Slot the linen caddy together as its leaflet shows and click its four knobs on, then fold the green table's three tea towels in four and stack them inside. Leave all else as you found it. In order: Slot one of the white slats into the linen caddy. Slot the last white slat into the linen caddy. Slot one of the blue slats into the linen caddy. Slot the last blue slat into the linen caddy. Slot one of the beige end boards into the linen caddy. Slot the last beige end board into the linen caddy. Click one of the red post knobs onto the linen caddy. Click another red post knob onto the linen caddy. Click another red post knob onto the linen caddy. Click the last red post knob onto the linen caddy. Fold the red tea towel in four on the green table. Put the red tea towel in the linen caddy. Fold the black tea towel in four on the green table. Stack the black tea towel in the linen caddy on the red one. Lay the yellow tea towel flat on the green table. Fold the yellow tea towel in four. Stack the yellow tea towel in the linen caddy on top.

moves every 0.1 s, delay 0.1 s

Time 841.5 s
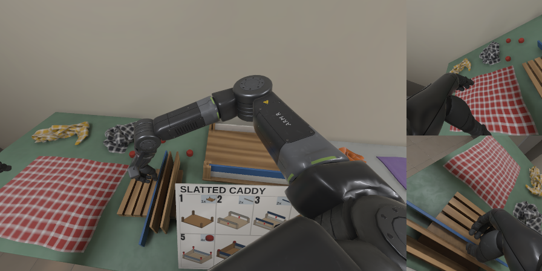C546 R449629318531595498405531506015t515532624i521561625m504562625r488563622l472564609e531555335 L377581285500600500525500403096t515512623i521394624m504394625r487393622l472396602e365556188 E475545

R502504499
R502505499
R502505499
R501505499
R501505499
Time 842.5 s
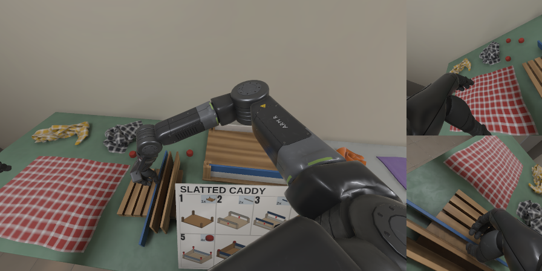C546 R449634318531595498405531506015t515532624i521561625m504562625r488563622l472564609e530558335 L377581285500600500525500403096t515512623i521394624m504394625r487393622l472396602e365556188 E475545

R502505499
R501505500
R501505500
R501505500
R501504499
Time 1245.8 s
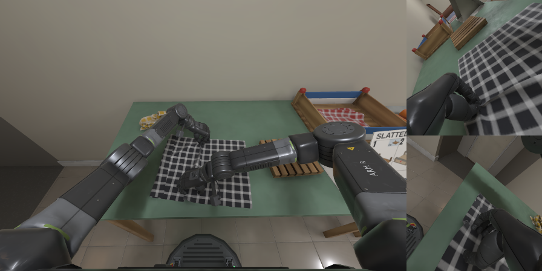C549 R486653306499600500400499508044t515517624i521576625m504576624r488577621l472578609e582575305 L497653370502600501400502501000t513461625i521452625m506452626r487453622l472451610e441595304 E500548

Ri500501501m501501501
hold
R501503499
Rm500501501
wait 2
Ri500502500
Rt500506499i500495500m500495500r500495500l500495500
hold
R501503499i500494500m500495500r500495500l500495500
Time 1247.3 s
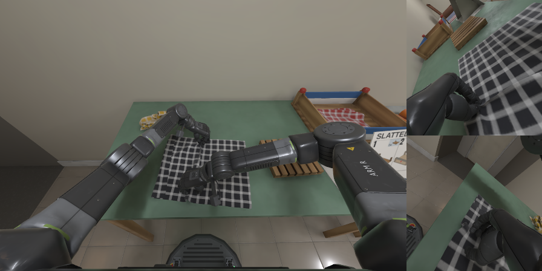C549 R485653306499600500400499508027t515525624i521567626m504567625r488566621l472568609e582575305 L497653370502600501400502501000t513461625i521452625m506452626r487453622l472451610e441595303 E500548

Rt500504500i500493499m500495500r500495500l501495500
Rt500504500i500493499m500495500r500495500l501495500
Rt500504500i500493500m500495500r500495500l500495500
Rt500504500m500495500r500495500l500495500
Rt500505500i500495500m500495500r500495500l500495500
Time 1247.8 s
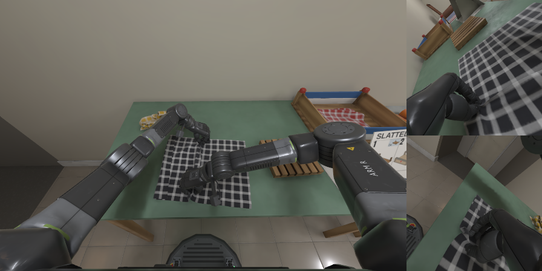C549 R485653306499600500400499508014t515530624i521558626m504560625r488559622l472560609e582575305 L497653370502600501400502501000t513461625i521452625m506452626r487453622l472451610e441595303 E500548

Rt500505500i500493499m500495500r500495500l500495500
Rt500505500i500493499m500495500r500495500l500495500
Rt500505500i500494499m500495500r500495500l500495500
Rt500505500i500495499m500495500r500495500l500495500
R501503499t500506500i500496499m500495500r500495500l500496500
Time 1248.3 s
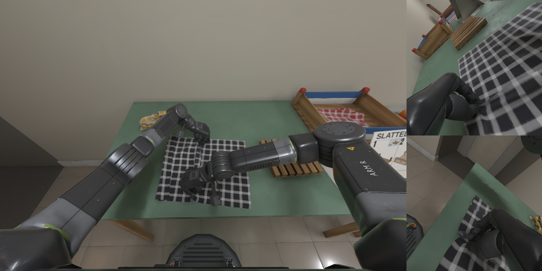C549 R486653306499600500400499508001t515535625i521551625m504552625r488551622l472553609e582575305 L497653370502600501400502501000t513461625i521452625m506452626r487453622l472451610e441595303 E500548

Rt500507499m500495500
Rt500510497m500498499
R501503499t502524491i498488495m500494497
Rt504536482i497481491m501491495
Rt505536481i498480490m501491495
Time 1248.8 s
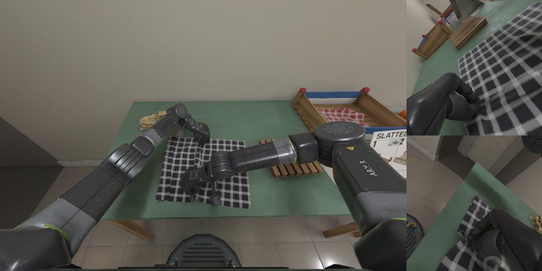C549 R486653306500600500400500508000t514543623i520549625m504547624r488547622l472549609e582575305 L497653370502600501400502501000t513461625i521452625m506452626r487453622l472451610e441595304 E500548

Rt506531482i498480490
R501502499t505529483
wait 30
R500496499500500500500
R501492499
R501489499500500501500
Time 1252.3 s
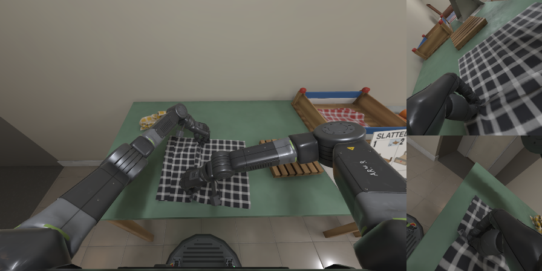C549 R486653306500600500400500508000t514547622i522549625m505547624r488547622l472549609e582575305 L497653370502600501400502501000t513461625i521452625m506452626r487453622l472451610e441595303 E500548

R501489499
R500492499
hold
hold
hold
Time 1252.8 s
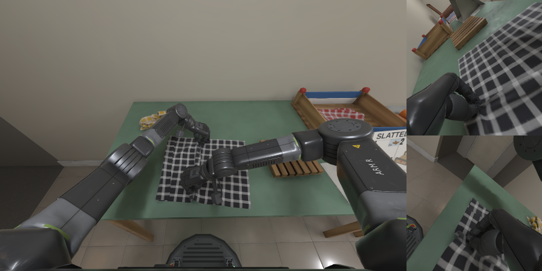C549 R486649306499600500400499508000t514547622i522550625m505547624r488547622l472549609e584572305 L497653370502600501400502501000t513461625i521452625m506452626r487453622l472451610e441595303 E500548

R502498500t505526486i497482491m500494496r500501500l500501500
R505497500t502507495i500501500m499507501r499511501l498510502
R506498500t500481501i502517502m499525504r499522501l499523501
R506498500t500468502i501527501m498525502r499524501l500524500
R507498500t500468503m500522501r501516500
R506498500t500482501i499515499m500511499r501509499l501509499
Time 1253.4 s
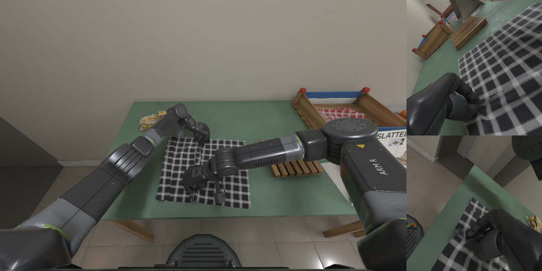C549 R488648306499600500400499508017t514533623i523564627m503567627r487566623l471569611e585571304 L497653370502600501400502501000t513461625i521452625m506452626r487453622l472451610e441595303 E500548

R504498499r501507499l501506499
Rm501502499
Ri499500499
hold
Rt501501501
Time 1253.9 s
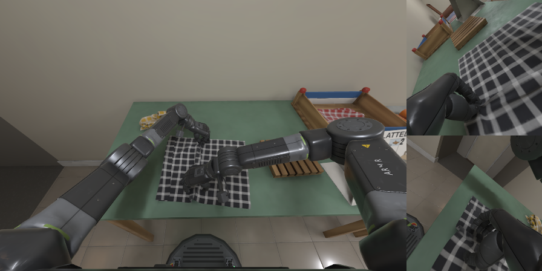C549 R490647306499600500400499508047t514515624i522578625m504578626r488578622l472580609e587571304 L497653370502600501400502501000t513461625i521452625m506452626r487453622l472451610e441595303 E500548

Ri499499500
Rt501503501i499497500m500497500r500497500l500497500
R500501500501500501500t500505500i500495500m500495500r500495500l500495500
R501502500t500505500i500495500m500495500r500495500l500495500
R501503500500500501500t500505500i500495500m500494500r500495500l500495500
R500504499500500501500t500501500i500499500m500499500r500496500
R500505499t501510498i500495499m500497499
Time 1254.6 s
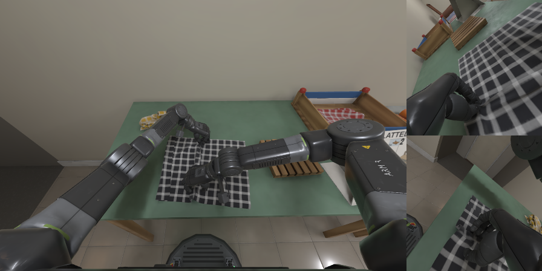C549 R490648307498600500400498508036t515521625i521572625m504572626r488573622l472574609e588571303 L497653370502600501400502501000t513461625i521452625m506452626r487453622l472451610e441595303 E500548

R500505499t500502500i500498500m500498500
R499505500t500508498i500496499m500497499
R499504499t499498500i500500501m500499500
R500503499t500498500
Rt500496501
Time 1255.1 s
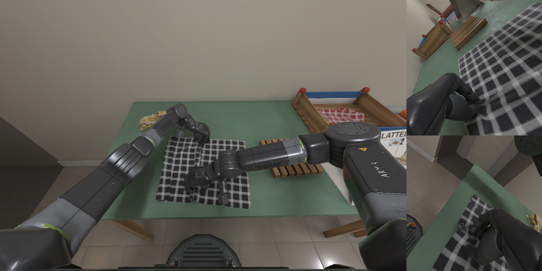C549 R490651307497600500400497508025t515528623i521568625m504569625r488570622l472572609e587573303 L497653370502600501400502501000t513461625i521452625m506452626r487453622l472451610e441595303 E500548

hold
hold
hold
R499501499
R499503499
R499504499
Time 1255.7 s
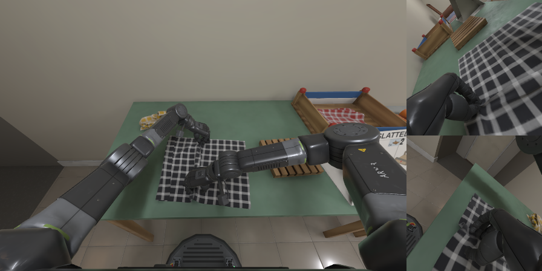C549 R490652307497600500400497508030t515524624i521569626m504569625r488570622l472572609e587574302 L497653370502600501400502501000t513461625i521452625m506452626r487453622l472451610e441595303 E500548

R500504500
R500505500
R500504499i500501499
R501503499t500501500
hold
Rt500501500i500501500
hold
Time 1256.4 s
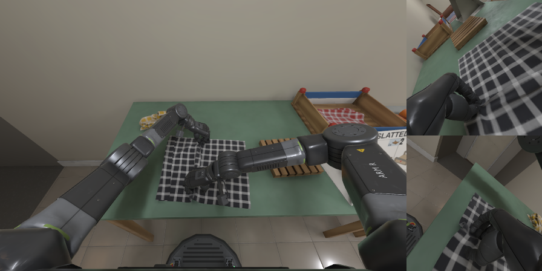C549 R490653307497600500400497508030t515524624i521569625m504569625r488570622l472572609e587575303 L497653370502600501400502501000t513461625i521452625m506452626r487453622l472451610e441595304 E500548

Ri500501500r500498500l501498500
Rt500505499i500499500m500499500r500495500l501495500
Rt501514497i500494499m500497499
Rt502526492i499488497m500493498
Rt504532487i499483495m500491497r500498500l500498500
Ri499485496m500491498r500497500l500497500
R500502499t502514494i500489497m500493499r500496500l500496500
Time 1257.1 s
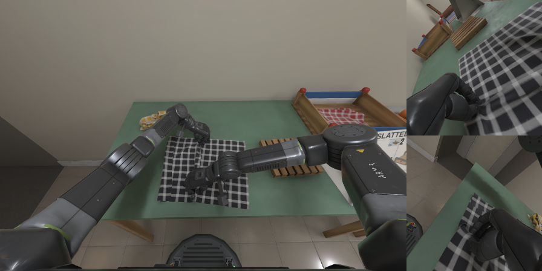C549 R490653307497600500400497508000t517546618i520560623m504563623r488565622l473567609e587575302 L497653370502600501400502501000t513461625i521452625m506452626r487453622l472451610e441595303 E500548

Rt502514493i500488496r500496500l500496500
R500503500t502516493i500486496m501494499r500496500l500496500
Rt502517492m501494498r500496500l500496500
Ri499485495m501494498
R501503499t502519490i499484494m500492497r500497500l500497500
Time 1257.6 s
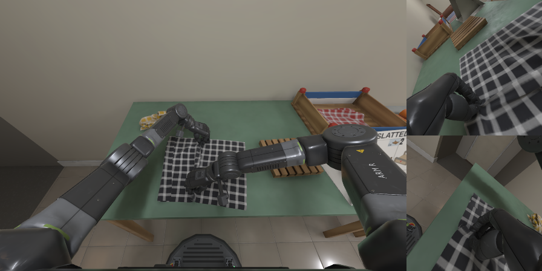C549 R490653307496600501400496508000t517547619i521560624m504559624r488559622l473561609e587575303 L497653370502600501400502501000t513461625i521452625m506452626r487453622l472451610e441595304 E500548

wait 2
Ri500483494l500499500
Rt502519490r500499500
Rl500499500
Rt502520489i499482493m501493497r500499500l500499500
Rr500499500l500499500
R500502498t501516493i499485495m501495498 L499502499t506467484i497518491m499510495
R500500498t500512495i499487496m500496499l500499500 L499500499t505471487i498516493m499509496
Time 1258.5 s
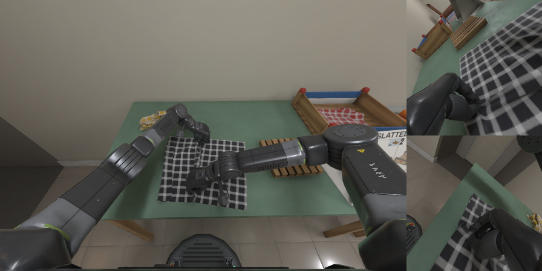C549 R490653307496600501400496508000t518547619i521560624m504556624r488555622l472557609e587575302 L497653370502600501400502501000t513461625i521452625m506452626r487453622l472451610e441595304 E500548

R500497498t500510497i499488497 L499497498t504474489i498514494m498508496
R500493498t500509497r500499500l500499500 L498493498t504476490i497513494
R500489498t500508497i499489496r500498500l500499500 L499489498t504477491i499512495m498507497
R500487499500500499500r500497500l500498500 L499486499t504478492
R500486499t499507497i499489496 L500486499t504479492i495508496
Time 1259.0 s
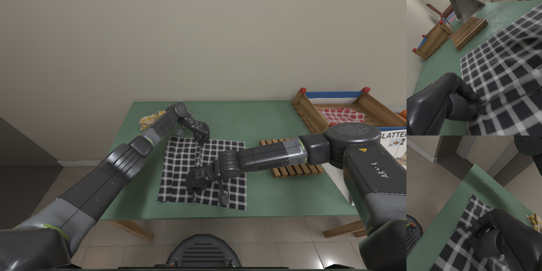C549 R490651307497600500400497508000t517546621i521560626m504556624r488554622l472556609e588573302 L496651369502600500400502501000t513461625i524453625m504452626r487453622l472451610e440595303 E500548

R499486499t499507498m501496499 L500486499499501500500t504480492
R500487499t499506498 L500487499m501506497
R500488499i499490497 L500487499t504481493
R500489499 L499489499
R499492498 L499492499
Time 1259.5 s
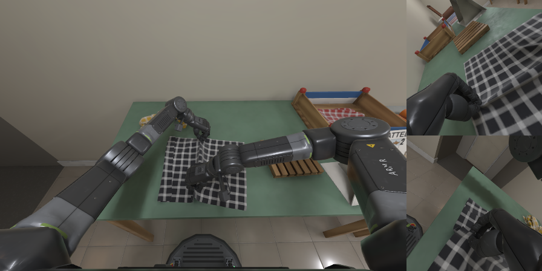C549 R490645307498600500400498508000t517546621i521559626m504556625r488552622l472554609e589569303 L496645369502600499400502501000t512460624i522452625m503451626r487453622l472451610e438593304 E500548

R499495499 L499494499
hold
R500499499
hold
hold
hold
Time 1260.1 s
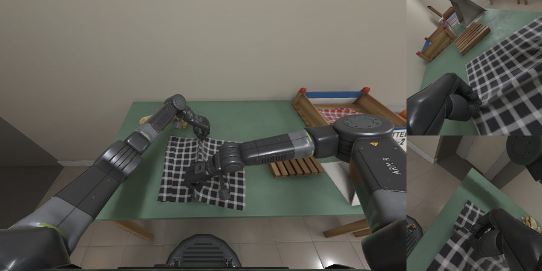C549 R490642307498600500400498508000t517546621i521559626m504556625r488552622l472554609e589568303 L496642369502600499400502501000t512460624i522452625m503451626r487453622l472451610e438592304 E500548

hold
L500500498
R500499498
hold
L500498499
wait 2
R500495499 L500495499
R500490499 L500490499
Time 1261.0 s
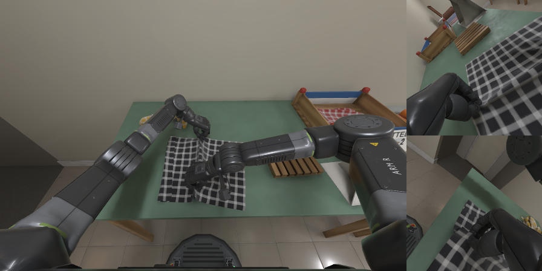C549 R490642306498600500400498508000t517546621i521559626m504556625r488552622l472554609e589568303 L496642369502600499400502501000t512460624i522452625m503451626r487453622l472451610e438593304 E500548

R500484499500499499500 L499484499
R500479499 L499479498500499500500
R500474499 L499474499
R501471498500499500500e502478501 L499472499
R502470498 L500471499
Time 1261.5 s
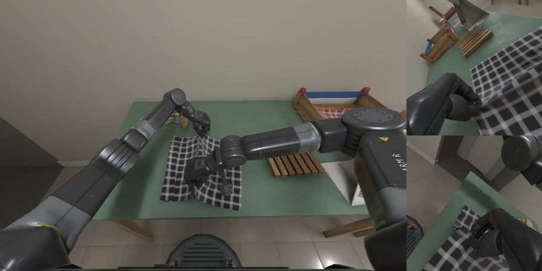C549 R491633306498600500400498507000t517546621i521559626m504556625r488552622l472554609e590562303 L496634369502600500400502501000t512460624i522452625m503451626r487453622l472451610e436591305 E500548

R502470499 L500470499
R502470499500499499500 L500470499
R503470499 L500470499500499500500
R504470498500499500500 L500471498
R504470499500499500500 L500470498
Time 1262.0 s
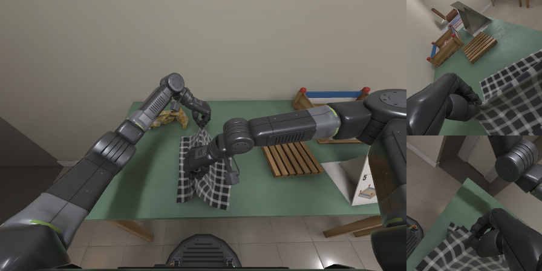C549 R492619306499600500400499505000t517546621i521559626m504556625r488552622l472554609e592551302 L496620369502600499400502500000t512460624i522452625m503451626r487453622l472451610e434586307 E500548

R504470498e506482495 L500470499
R504471498500499499500e505482495 L500470499500500501500e500482506
R505471499e505484495 L502471499e501480506
R505470499500499499500 L503470499500499500500e503482505
R507471498 L504471499500499500500
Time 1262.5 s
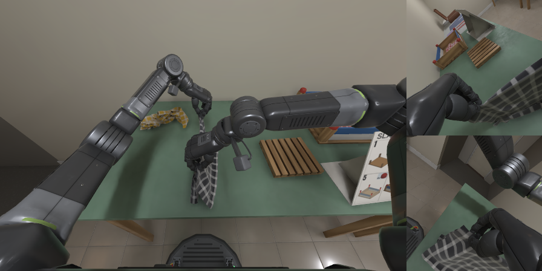C549 R495602306500600500400499504000t517546621i521559626m504556625r488552622l472554609e596542300 L497603369501600500400501499000t512460624i522452625m503451626r487453622l472451610e434578310 E500548

R508471498500499500500 L505471499
R510472498500498499500l500499500 L507471498500500501500
R512473498 L509472498
R516477498 L514476499500499501500
R521482499 L519481499
